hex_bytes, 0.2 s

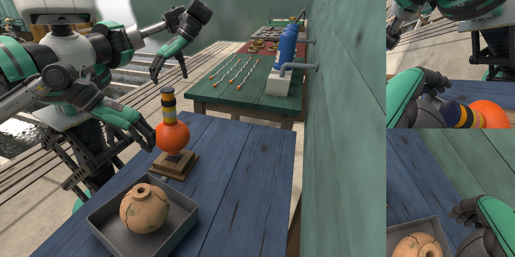R -169 326 454, 1 100 0, 100 -1 7, 80, tips 15 -1 124, 21 95 126, 3 94 126, -12 95 121, -27 94 107. L -86 243 731, 0 100 1, 97 -1 25, 90, tips 15 6 124, 21 -99 126, 4 -99 126, -13 -100 122, -28 -104 102. Base. Camera 1335, -2 53 85, 100 3 0

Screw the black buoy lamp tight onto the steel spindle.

8008008008008008002A680080080080080080080080080080080080080080080096894E7A48038055C110E80080080080080080080080080080080080080380F80B800800800
